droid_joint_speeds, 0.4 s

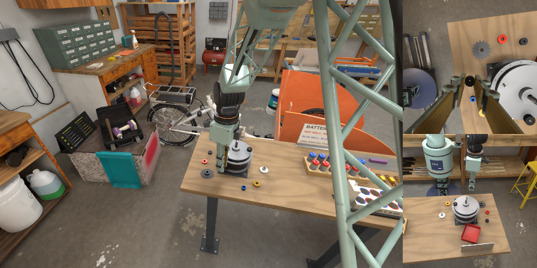R joints -32 32 114 0 34 -52, 614 358 141, 0 0 -100, 99 -11 0, 23. Torso joints 148. Base. Camera 61 241 732, 74 29 -60, 36 -93 0

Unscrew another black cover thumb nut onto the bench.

[-0.01, 0.17, 0.07, -0.02, -0.24, 1.52, 1.00, 0.000, 0.000, 0.000, 0.000]
